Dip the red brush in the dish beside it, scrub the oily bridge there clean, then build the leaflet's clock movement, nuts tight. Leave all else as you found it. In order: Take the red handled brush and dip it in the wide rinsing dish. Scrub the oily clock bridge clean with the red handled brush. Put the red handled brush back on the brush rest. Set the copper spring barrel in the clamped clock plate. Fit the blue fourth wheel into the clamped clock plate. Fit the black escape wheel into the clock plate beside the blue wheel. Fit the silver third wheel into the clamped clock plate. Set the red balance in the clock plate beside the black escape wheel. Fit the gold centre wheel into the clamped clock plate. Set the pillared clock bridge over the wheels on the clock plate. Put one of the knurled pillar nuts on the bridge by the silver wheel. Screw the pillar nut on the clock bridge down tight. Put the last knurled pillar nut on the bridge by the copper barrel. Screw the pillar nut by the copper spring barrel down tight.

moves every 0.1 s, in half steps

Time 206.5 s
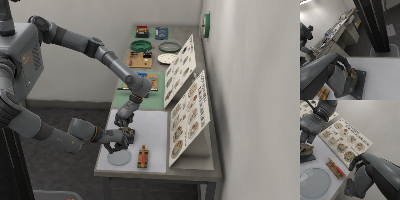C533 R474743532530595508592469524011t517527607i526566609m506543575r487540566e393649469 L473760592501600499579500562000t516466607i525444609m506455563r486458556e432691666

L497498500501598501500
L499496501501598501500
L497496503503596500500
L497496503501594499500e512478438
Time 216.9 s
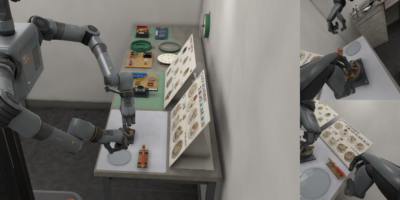C533 R474743532530595508592469524011t517527607i526566609m506543575r487540566e393649469 L474760594499600501471499596007t517470607i525437609m506456575r487459566e424684688

L496500501500418497500
L496500501500416497500
L497500500499412496500
L497500500500410497500
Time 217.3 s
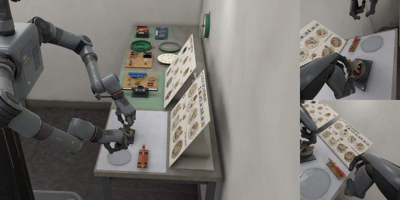C533 R474743532530595508592469524011t517527607i526566609m506543575r487540566e393649469 L474760595499600499419500559007t517470607i525437609m506456575r487459566e413699689

L496500501500412497500
L496498501503412497500
L496498501503410497500
L496498498501412499500
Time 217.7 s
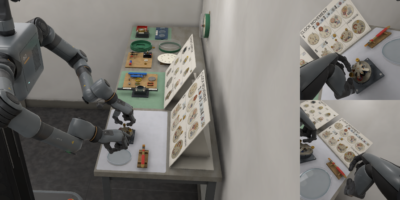C533 R474743532530595508592469524011t517527607i526566609m506543575r487540566e393649469 L473760595500600499400500496007t517470607i525437609m506456575r487459566e406713678

L495500497501412499500e498542413
L495500497503412500500
L496498498503438500500
L496498498503474500500
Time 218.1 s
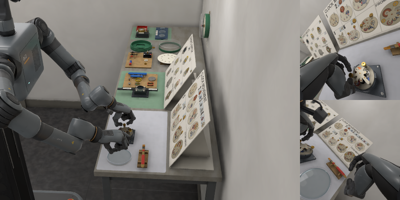C533 R474743532530595508592469524011t517527607i526566609m506543575r487540566e393649469 L472760595500600499415499447007t517470607i525437609m506456575r487459566e406721661

hold
hold
L500500500501502499500i500502500
L499500499500504500500t501496501i500505500
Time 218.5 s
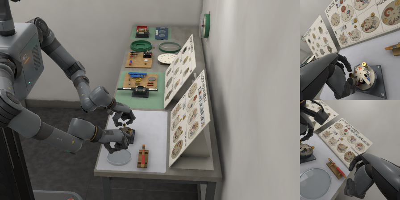C533 R474743532530595508592469524011t517527607i526566609m506543575r487540566e393649469 L472760595500600500415500447007t517470607i525438609m506456575r487459566e406721660

L499500499500508500500i500505500
L500500500500510500500t500496500i499506499
L501500501500516500500t500497500i500501500
L501500501500528500500t500502499i500501499
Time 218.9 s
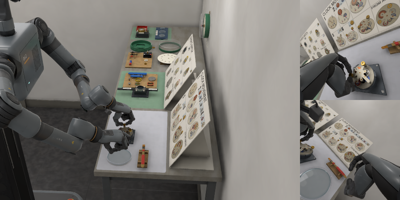C533 R474743532530595508592469524011t517527607i526566609m506543575r487540566e393649469 L472760595500600500410500456001t517467608i525442609m506456575r487459566e406720662

L501502501500554500500t501498498i500504498m500500499r500500499e504478558
L503502500500576500500t501495497i500507496m500500497r500500497
L503500500500586500500t501496498i500506497
L503500500499588501500t500496498m500500497r500500497e510448577
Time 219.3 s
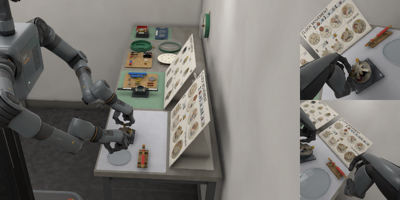C533 R474743532530595508592469524011t517527607i526566609m506543575r487540566e393649469 L473760595500600500401500511000t518466606i525443609m506456572r487459564e406714676

L501500499499588501500t500495498i499506497m500500497r500500497
L501500499499588501500t500494498i499507496m500500497
L501500499500590500500t501494498i499508496m500500497r500500497
L501500499500590500500m500500497e548416530
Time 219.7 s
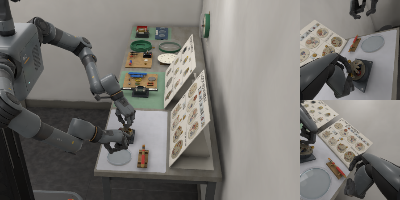C533 R474743532530595508592469524011t517527607i526566609m506543575r487540566e393649469 L474760594500600501429500570000t517466606i525443608m506456569r487459560e411701688

L501500499499586501500t502493498i499509496m500500497r500500497
L500500500500584503500m500500497
L501500501500582503500m500500497r500499498
L501500501499582501500i499509495
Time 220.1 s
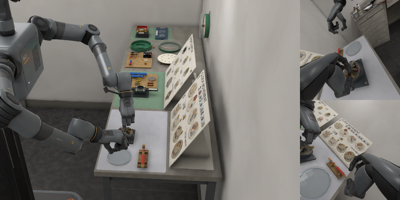C533 R474743532530595508592469524011t517527607i526566609m506543575r487540566e393649469 L474760593500600501484499599000t517465607i525443609m506456565r487459558e424683688

L501500499499584501500
L499500499499586501500m500499499r500499499
L499498499499590501500
L499498499500590503500
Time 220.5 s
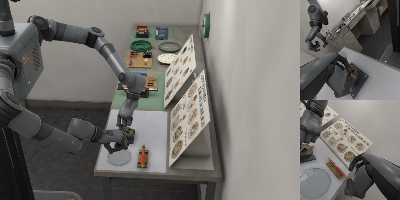C533 R474743532530595508592469524011t517527607i526566609m506543575r487540566e393649469 L474760593501600500546500589000t517465607i525443609m506455564r486458557e431682677

L499498499501590501500
L499498499501590501500
L497498500501590501500
L497496500500590500500e522490413
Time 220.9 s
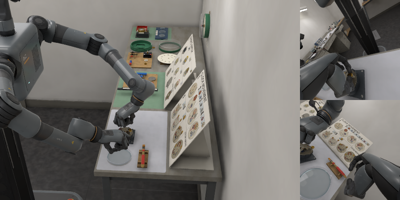C533 R474743532530595508592469524011t517527607i526566609m506543575r487540566e393649469 L473760592500600499591500541000t517465607i525443609m506455564r486458557e437684659

L497496500500588500500
L496496501501588501500
L497496503503588500500e505488437
L497498503501588499500
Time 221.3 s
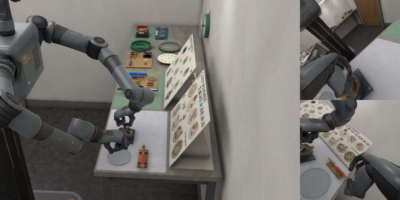C533 R474743532530595508592469524011t517527607i526566609m506543575r487540566e393649469 L472760592500600500597500475000t517465607i525443609m506455564r486458557e439681644

L497498503500588500500
L497498505501586501500e503486479
L498498504501562501500
hold
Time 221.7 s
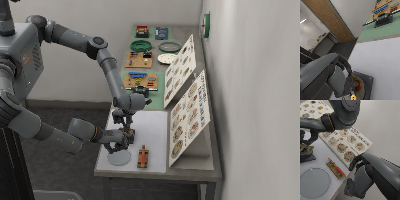C533 R474743532530595508592469524011t517527607i526566609m506543575r487540566e393649469 L471760593500600500571500430000t517465607i525443609m506455564r486458557e440679639

L499496501500504500500
hold
hold
L500498503500496500500
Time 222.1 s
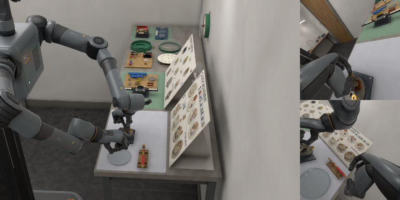C533 R474743532530595508592469524011t517527607i526566609m506543575r487540566e393649469 L471760593500600500571500430000t516466607i525443609m506455564r486458557e440679639

L501498501500490500500t501497499i500504498
L500498500500480500500t500501500i500499500
L500498500500468500500
L501498499500446500500t500502500i500498500
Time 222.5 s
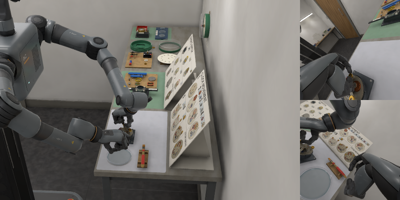C533 R474743532530595508592469524011t517527607i526566609m506543575r487540566e393649469 L471760593500600500584500445002t516467607i525442610m506455564r486458557e440680639

L503500497500424500500t500502500i500498500
L503502497500414500500t500504500i500496500e500506533
L504500499500412500500t500503500i500496499
L503500500497412500500m500500501r500500501
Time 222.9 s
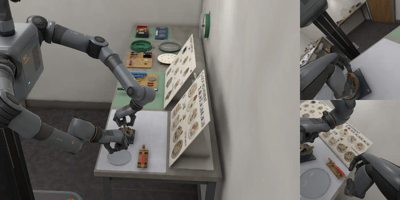C533 R474743532530595508592469524011t517527607i526566609m506543575r487540566e393650469 L473760592500600501600500507007t516470607i525438609m506455564r486458557e439682646

L503500500497412500500t501500500m500501505r500501505
L503500503500412500500m500500506e487504579
L501500501500412500500m500500506r500501505
L501500501499412499500m500500506r500501505
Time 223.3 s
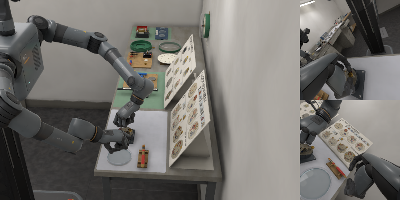C533 R474743532530595508592469524011t517527607i526566609m506543575r487540566e393649469 L473760592500600501574499567007t517470607i525437609m506456570r487459562e436683662

L501502501497412500500m500501505r500501505e470500586
L501500504497412500500
L500502506499412499500
L500502506501414499500m500500501
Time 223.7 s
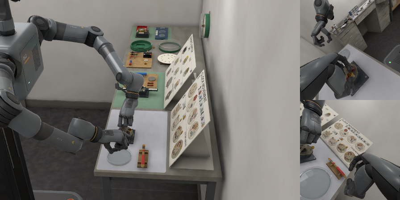C533 R474743532530595508592469524011t517527607i526566609m506543575r487540566e393649469 L474760594500600501517499599007t517470607i525437609m506456574r487460566e430682680

L498502504500416500500e467498553
L499502501499418499500e458524546
L496502501499420499500
L494500500500418497500
